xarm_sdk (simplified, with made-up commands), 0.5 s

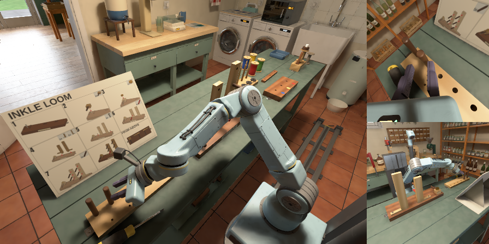R 467 485 96, 52 67 -53, 79 -61 0, 29. Camera 140 576 601, 51 -57 -65, -72 -70 5
arm.set_servo_cartesian([466.5, 484.8, 96.1, -179.8, -57.8, 52.0])
arm.set_gripper_position(337)

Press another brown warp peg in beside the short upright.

arm.set_servo_cartesian([481.0, 503.0, 79.3, -180.4, -57.4, 53.0])
